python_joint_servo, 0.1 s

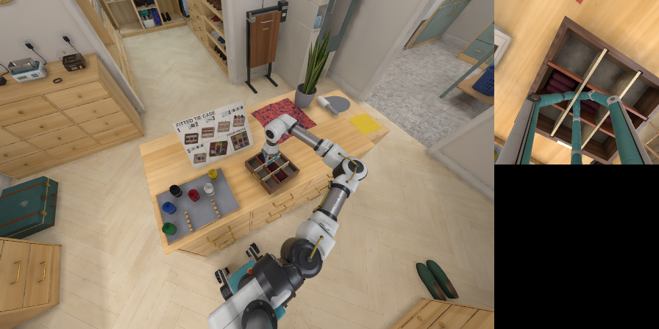R joints 109 77 -100 92 -88 93 11, 504 -458 46, 1 0 -100, -100 -5 -1, 1, tips 0 -10 199, 4 2 199, -5 3 198. Torso joints 273. Camera 122 -49 923, 43 -29 -85, -56 -83 0
arm.servo_j([1.901, 1.352, -1.738, 1.602, -1.533, 1.615, 0.200])
arm.gripper.move(0.001)
arm.move_thumb(0.000, -0.010, 0.199)
arm.move_index(0.004, 0.002, 0.199)
arm.move_middle(-0.005, 0.003, 0.198)
torso.move(0.273)

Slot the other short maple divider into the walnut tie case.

arm.servo_j([1.901, 1.351, -1.738, 1.599, -1.533, 1.615, 0.197])
arm.gripper.move(0.002)
arm.move_thumb(0.000, -0.011, 0.199)
arm.move_index(0.005, 0.003, 0.199)
arm.move_middle(-0.006, 0.003, 0.198)
